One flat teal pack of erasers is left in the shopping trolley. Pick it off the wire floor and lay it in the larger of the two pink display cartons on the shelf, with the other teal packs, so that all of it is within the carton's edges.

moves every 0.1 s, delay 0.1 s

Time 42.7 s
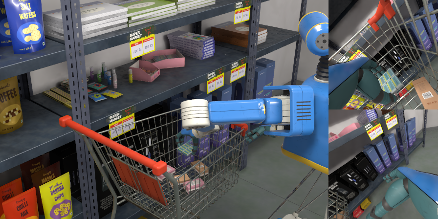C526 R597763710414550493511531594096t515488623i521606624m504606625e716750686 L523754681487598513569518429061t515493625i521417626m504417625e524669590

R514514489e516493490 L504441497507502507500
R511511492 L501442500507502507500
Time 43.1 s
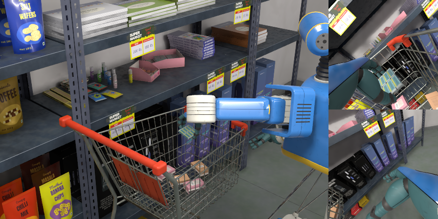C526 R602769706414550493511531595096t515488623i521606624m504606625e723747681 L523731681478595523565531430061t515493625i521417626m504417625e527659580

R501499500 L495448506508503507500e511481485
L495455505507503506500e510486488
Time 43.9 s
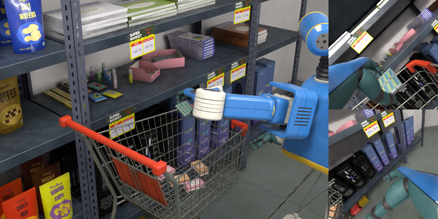C526 R603769706414550493511531594096t515488623i521606624m504606625e724747681 L520707684469588536557547432061t515493625i521417626m504417625e533650572

hold
hold
R501498500
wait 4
L501498502
L501497504500502500500e499503501
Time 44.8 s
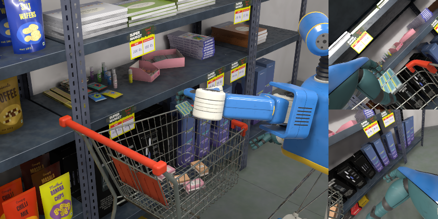C526 R603769706414550493511531594096t515488623i521606624m504606625e724747681 L520707684469588536557547432061t515493625i521417626m504417625e533650572

L501496507501504500500e498508500
L501496509501505501500e497511500
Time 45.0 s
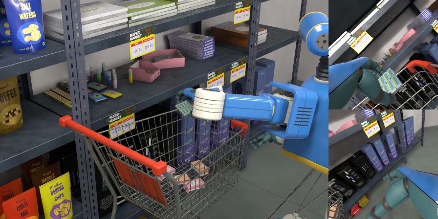C526 R603769706414550493511531594096t515488623i521606624m504606625e724747681 L520707685470588536556547432061t515493625i521417626m504417625e533651572

L501494511501506501500e496513501
L500492513501507501500e496515501
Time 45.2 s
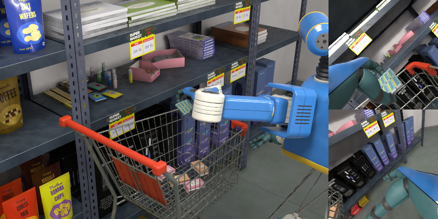C526 R603769706414550493511531594096t515488623i521606624m504606625e724747681 L520706687471588538554548431061t515493625i521417626m504417625e532653572

L500490513501507501500e496517500
L499489512502507501500e497517500
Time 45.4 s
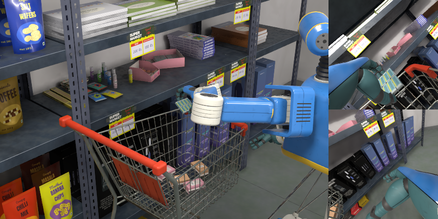C526 R603769706414550493511531594096t515488623i521606624m504606625e724747681 L520705689472587539550548428061t515493625i521417626m504417625e531656572

L498487512502507501500e497518500
L496485510502507501500e498519498
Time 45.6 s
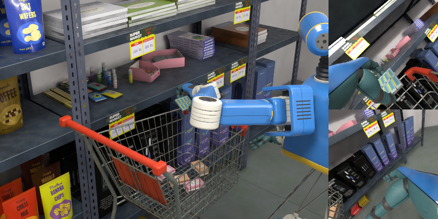C526 R603769706414550493511531594096t515488623i521606624m504606625e724747681 L520703692473587542546549426061t515493625i521417626m504417625e530659572

L495483508502507501500e498522498
L494482506502506501500e499518497
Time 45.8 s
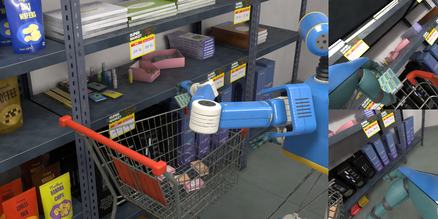C526 R603769706414550493511531594096t515488623i521606624m504606625e724747681 L519701694475586544543550425061t515493625i521417626m504417625e530663572

L492482503502504501500e499517499
Re500501500 L493484501501504501500e500514498
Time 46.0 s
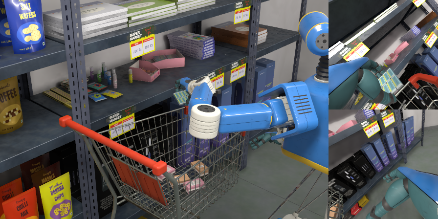C526 R603768706414550493511531594096t515488623i521606624m504606625e724747681 L517697696476586546539551424061t515493625i521417626m504417625e530666571

L493486500e500509498
L495491499501502500500e501507498
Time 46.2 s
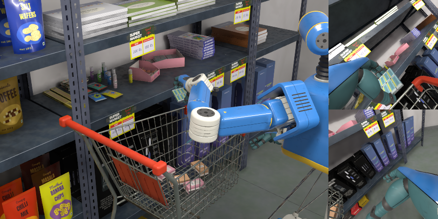C526 R603768706414550493511531594096t515488623i521606624m504606625e724746681 L516694696477585547537552423061t515493625i521417626m504417625e530669571

L498492500
hold
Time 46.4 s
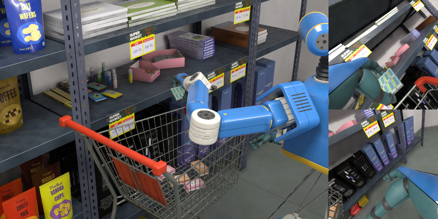C526 R603769706414550493511531594096t515488623i521606624m504606625e724747681 L514693696478585548536553423061t515493625i521417626m504417625e530671571

R501498500 Lt500484499
L502499500
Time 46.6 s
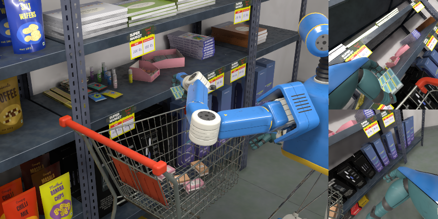C526 R603769706414550493511531594096t515488623i521606624m504606625e724748681 L514692696478585548535553423061t515493625i521417626m504417625e530671570

hold
hold
B499494500
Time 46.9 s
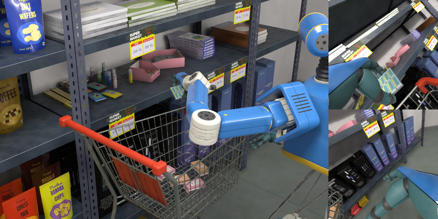C526 R603769706414550493511531594096t515488623i521606624m504606625e724748681 L514692696478585548536553423061t515493625i521417626m504417625e530671570

B497481500
B495466500
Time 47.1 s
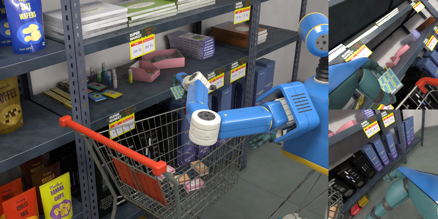C526 R603769706414551493511531595096t515488623i521606624m504606625e724748681 L514692696478585548536553423061t515493625i521417626m504417625e530671571

B493454500
B492445499
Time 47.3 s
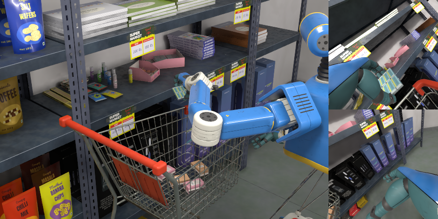C526 R608769709414551494511530595096t515488623i521606624m504606625e730748685 L518693699479585549536553423061t515493625i521417626m504417625e535671575

B491441499
B491440500
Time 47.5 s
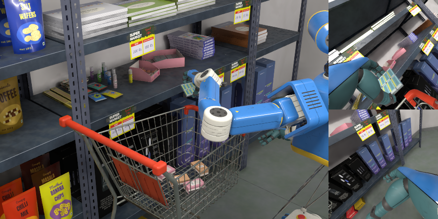C526 R618769717414550493511531594096t515488623i521606624m504606625e740748692 L529692707478585548535553423061t515493625i521417626m504417625e545671583

B492444500
B493449500
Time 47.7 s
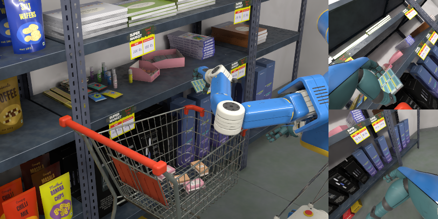C526 R629769725414550493511531594096t515488623i521606624m504606625e750748700 L541692716478585548535553423061t515493625i521417626m504417625e555671590

B494458499
B495470499
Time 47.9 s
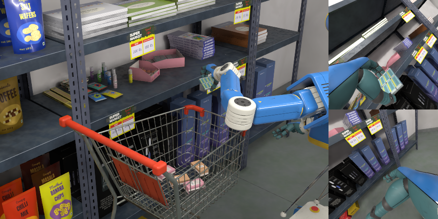C526 R638769732414550493511531594096t515488623i521606624m504606625e759748707 L550692723478585548535553423061t515493625i521417626m504417625e565671597

B497485500
B502495500
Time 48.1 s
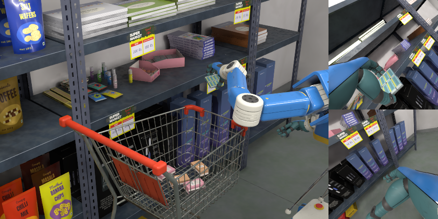C526 R645769737414550493511532594096t515488623i521606624m504606625e765748711 L556692728478585548535553423061t515493625i521417626m504417625e571671601

B510497500
B519494500
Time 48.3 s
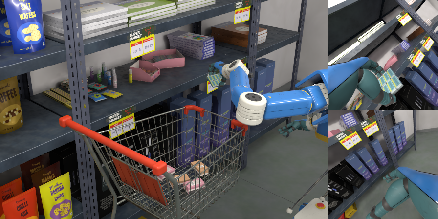C526 R646768737414550493511531594096t515488623i521606624m504606625e766748711 L557692728478585548535553423061t515493625i521417626m504417625e572671601

B528489500
B537485500
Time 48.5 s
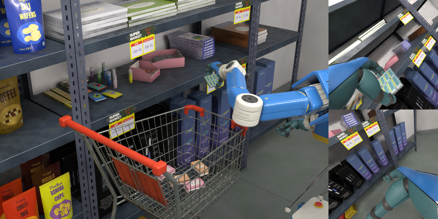C526 R643768739414550494511531595096t515488623i521606624m504606625e764748715 L554692729478585549536553423061t515493625i521417626m504417625e570671605

B544482500
B550480500
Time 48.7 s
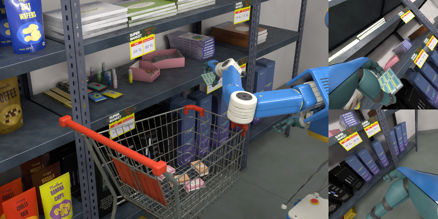C526 R640768747414550494511531595096t515488623i521606624m504606625e761748722 L551692737478585549535553423061t515493625i521417626m504417625e566671613

B556478500
B560477500
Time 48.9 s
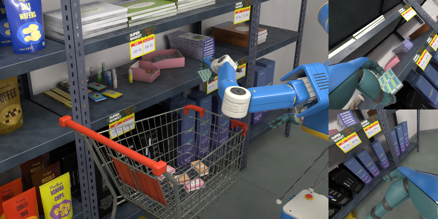C526 R636768758414550494511531594096t515488623i521606624m504606625e757748733 L547692748478585548535553423061t515493625i521417626m504417625e562671623

B563476500
B565475500
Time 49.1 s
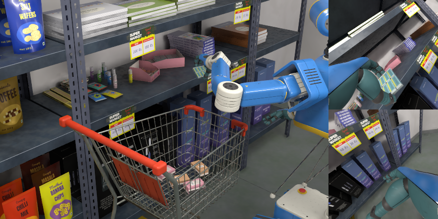C526 R630769771414550494511531594096t515488623i521606624m504606625e751748745 L541692761478585548535553423061t515493625i521417626m504417625e557671636

B565475500
B563476500
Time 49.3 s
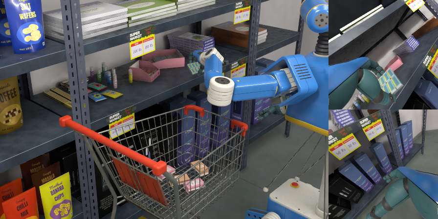C526 R624769784414550494511531594096t515488623i521606624m504606625e745748759 L535692775478585548535553423061t515493625i521417626m504417625e551671650

B561477500
B556478500
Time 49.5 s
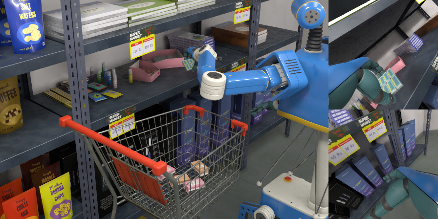C526 R618769798414550493511531594096t515488623i521606624m504606625e739748773 L529692789478585548535553423061t515493625i521417626m504417625e545671663

B550480500
B543483500
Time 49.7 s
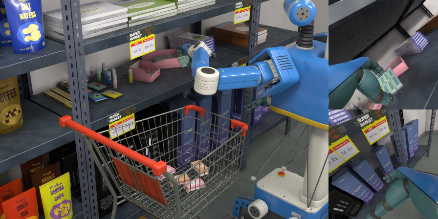C526 R613769810414550493511531594096t515488623i521606624m504606625e734748785 L524692801478585548535553423061t515493625i521417626m504417625e540671675

B536486500
B527489500
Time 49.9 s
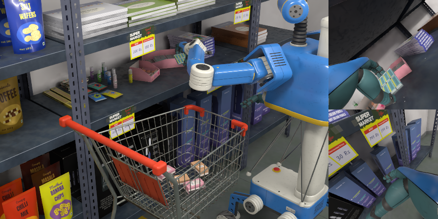C526 R609769820414550493511531594096t515488623i521606624m504606625e730748794 L520692811478585548535553423061t515493625i521417626m504417625e536671684

Lt502484499m500506499 B518493500
B509497500
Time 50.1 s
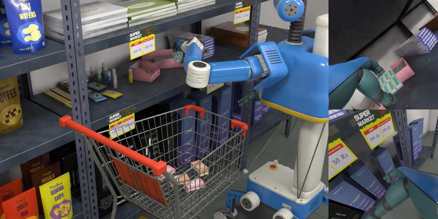C526 R606769826414550493511531594096t515488623i521606624m504606625e727748800 L517693817478585548535553423061t515493625i521417626m504417625e533671691

hold
hold
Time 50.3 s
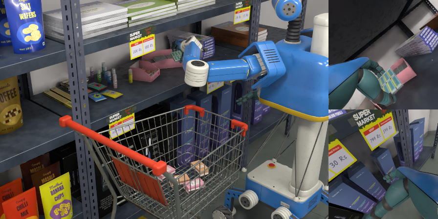C526 R605769828414550493511531594096t515488623i521606624m504606625e726748803 L517693819478585548535553423061t515493625i521417626m504418625e532671693

hold
hold
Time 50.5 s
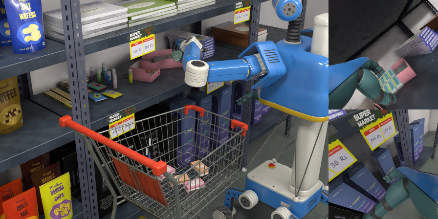C526 R605768828414550493511531594096t515488623i521606624m504606625e726748803 L517692818478585548535553423061t516493625i521417626m504418625e532671693

hold
hold
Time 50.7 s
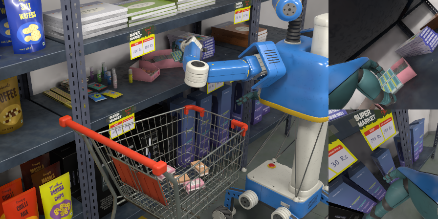C526 R605769828414550494511531594096t515488623i521606624m504606625e726748802 L516692818478585548535553423061t516493625i521417626m504418625e532671693

hold
L498498507
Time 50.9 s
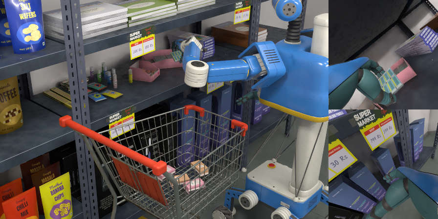C526 R605769828414550494511531594096t515488623i521606624m504606625e726748803 L516692818478585548535553423061t516493625i521417626m504418625e532671693

L494499515
L490500525501501500500
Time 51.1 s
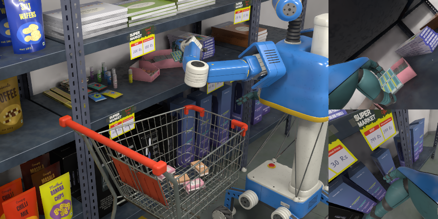C526 R605769828414550494511531594096t515488623i521606624m504606625e726748803 L516692819478585548535553423061t516493625i521417626m504418625e532671694

L487500532501502501500
L483500539501502501500t500484499
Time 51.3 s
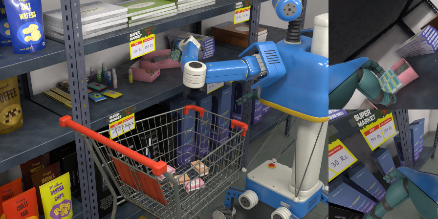C526 R605769828414550494511531594096t515488623i521606624m504606625e726748803 L514693823479585549535553423061t516493625i521417626m504418625e530674698

L481500543501502501500
L480501546
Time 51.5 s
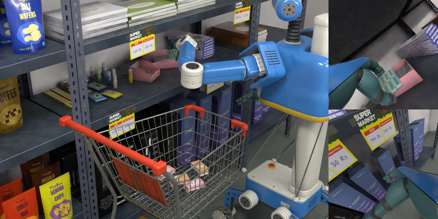C526 R605769828414550494511531594096t515488623i521606624m504606625e726748803 L511693831479584549534554423061t516493625i521417626m504418625e527677705

L480501546501501501500
L481502544500501501500
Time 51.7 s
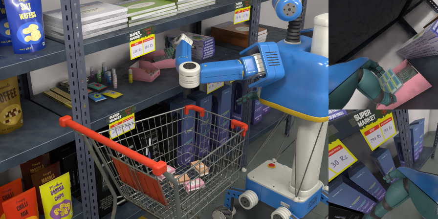C526 R605769828414550494511531594096t515488623i521606624m504606625e726748803 L506694840480584550533554422061t515494625i521417626m504418625e526680715

L482504540497502500500
L485507535493501498500e500490544
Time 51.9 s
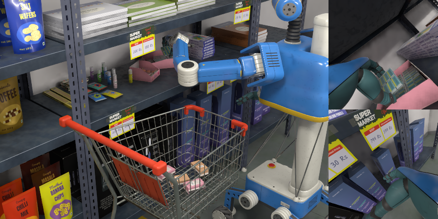C526 R605769828414550494511531594096t515488623i521606624m504606625e726748803 L502694849480584550532554422061t515494625i521417626m504418625e525682724

L487509530490500496500
L490513524486500495500
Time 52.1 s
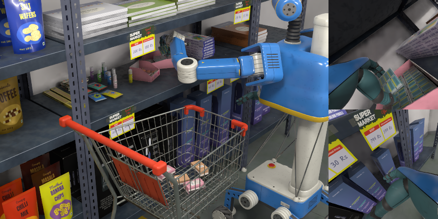C526 R605769828414550494511531594096t515488623i521606624m504606625e726748802 L499696856482587547532550419061t515494625i521417626m504418625e525680732

L493515518483500494500
L496517514482500493500
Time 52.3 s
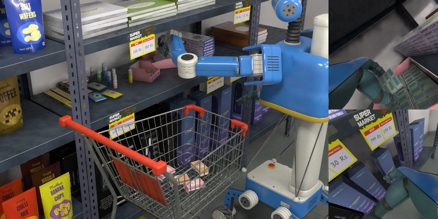C526 R605769828414550494511531594096t515488623i521606624m504606625e726749803 L497699861485591539533542415061t515494625i521417626m504418625e526678740

L497516510482500493500
L498514507483500493500
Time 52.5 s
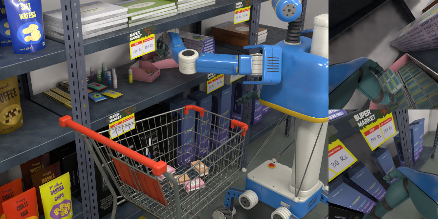C526 R605769828414550494511531594096t515488623i521606624m504606625e726749803 L496703864489596527535529411061t515493625i521417626m504418625e527676749

L499512504485500494500
L501509502488500496500
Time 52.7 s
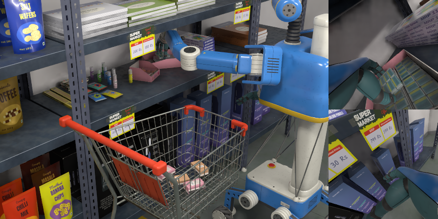C526 R605769828414550494511531594096t515488623i521606624m504606625e726749803 L495707865494599515536516408061t515493625i521417626m504418625e530675756

L501507501491500497500
hold
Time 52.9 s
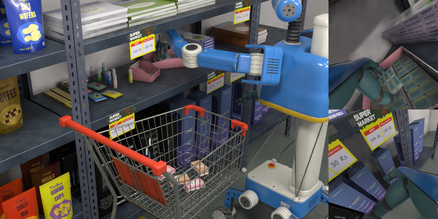C526 R605769828414550494511531594096t515488623i521606624m504606625e726749803 L495709865498600506536507407061t515493625i521417626m504418625e532673762

L501500499498500500500
hold
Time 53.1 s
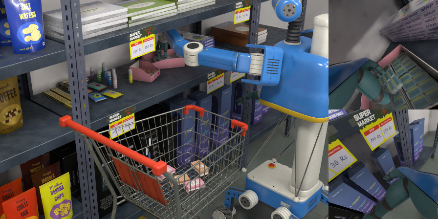C526 R605769828414550493511531594096t515488623i521606624m504606625e726749803 L495710865499600502536502407061t515494625i521417626m504418625e534673765

hold
hold
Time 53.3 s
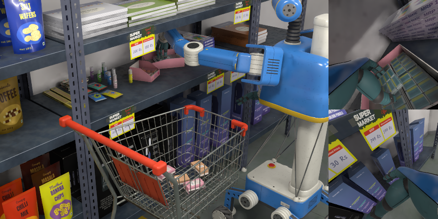C526 R605769828414550493511531594096t515488623i521606624m504606625e726749803 L495710865499600502536502407061t515493625i521417626m504418625e534673765

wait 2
L500498498
hold
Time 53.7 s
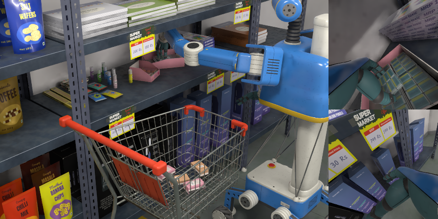C526 R605769828414550493511531594096t515488623i521606624m504606625e726749803 L495710865499600502536502407061t515493625i521417626m504418625e534673765

hold
hold
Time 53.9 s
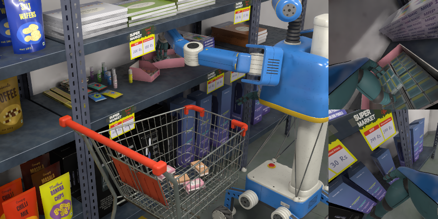C526 R605769828414550493511531594096t515488623i521606624m504606625e726749803 L495710865499600502536502407061t515493625i521417626m504418625e534673765

hold
L501500500
L501502500500499499500
L501498499500500500500
hold
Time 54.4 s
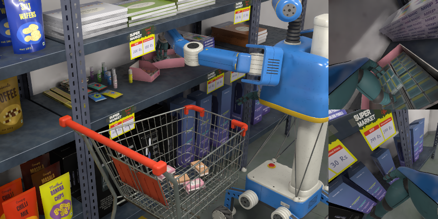C526 R605768828414550494511531594096t515488623i521606624m504606625e726749803 L495710865499600502536502407061t515494625i521417626m504418625e534673765

hold
hold
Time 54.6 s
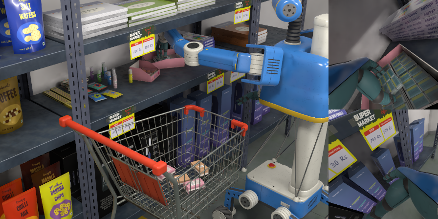C526 R605769828414550493511531594096t515488623i521606624m504606625e726749803 L495710865499600501536502407061t515493625i521417626m504418625e534673765

hold
hold
Lt501485500i500509499
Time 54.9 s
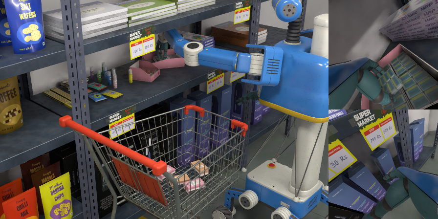C526 R605769828414550493511531594096t515488623i521606624m504606625e726749803 L495710865499600502536502407061t515493625i521417626m504418625e534673765

L501499500500499499500t500493500i500504499m500503499
L501500500t500501500i500499500m500499500
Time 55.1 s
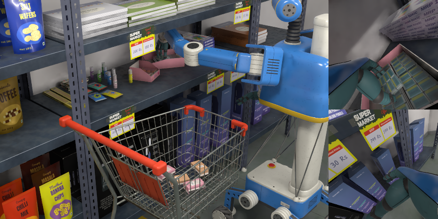C526 R605769828414550493511531594096t515488623i521606624m504606625e726749803 L495710865499600502536502407061t515494625i521418625m504418625e534673765

L501499499501500500500t500502500i500497500m500497500
L501498499502500501500t500504500i500496500m500496500
